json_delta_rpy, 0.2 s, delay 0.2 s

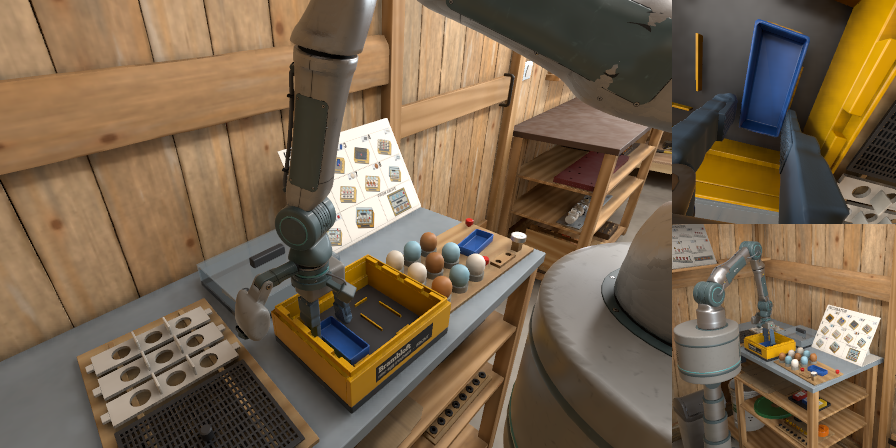R 412 303 879, 1 0 -100, -32 95 -1, 57. Base. Camera -115 449 1420, 82 -30 -49, -37 -93 -5

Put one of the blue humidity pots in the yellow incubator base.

{"arm": {"position": {"x": 0.8, "y": 0.0, "z": 16.8}}}
